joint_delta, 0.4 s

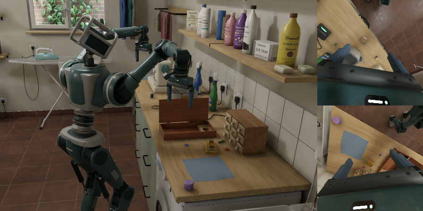R joints 134 19 63 100 48 91 52, 76 -589 310, 0 0 -100, 0 100 0, 110. L joints 133 5 -111 60 -45 98 -129, 480 16 350, 0 0 -100, 0 100 0, 110. Torso joints 420. Base. Camera -1003 -1371 774, 72 60 -34, 65 -76 2

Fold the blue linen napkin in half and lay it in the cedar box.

R455568557474570464593456 L500500500499500500500500 B500500500
